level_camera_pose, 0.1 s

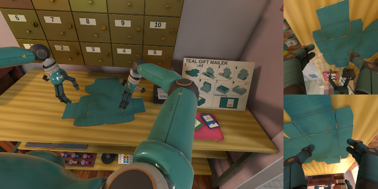R -82 563 584, -38 92 -4, -1 -5 -100, 84, tips 0 -51 146, 12 50 147, -12 50 147. L -342 501 557, 30 95 -1, 15 -4 99, 84, tips 0 51 146, 12 -50 147, -12 -50 147. Base. Camera 651, 3 66 75, 100 -4 0
R479641396462592496499495400084t500500500i500500500m500500500 L415625389530595499515496599084t500500500i500500500m500500500 B500500500

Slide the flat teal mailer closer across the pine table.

R480643398462592496499496400084 L413636393533594503493499600085t500501500i500499500m500499500
